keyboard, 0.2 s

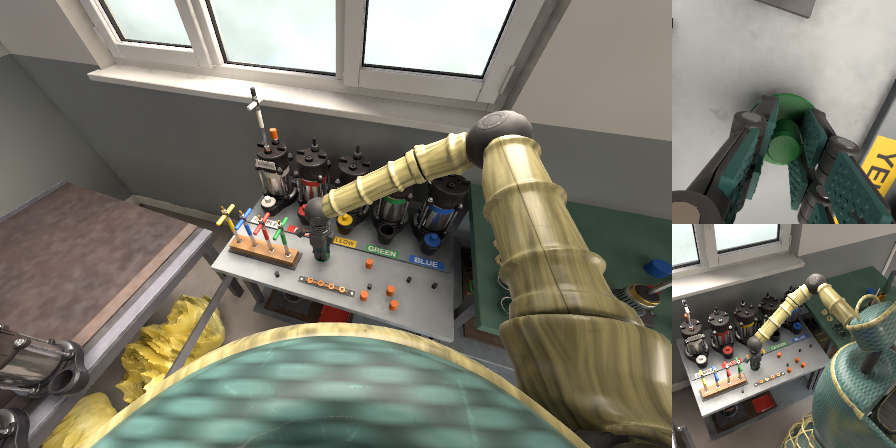R -54 784 511, 1 100 0, 28 0 96, 20. Base. Camera 823, 0 77 64, 100 0 0

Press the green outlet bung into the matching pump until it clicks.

> d4 r21 x8
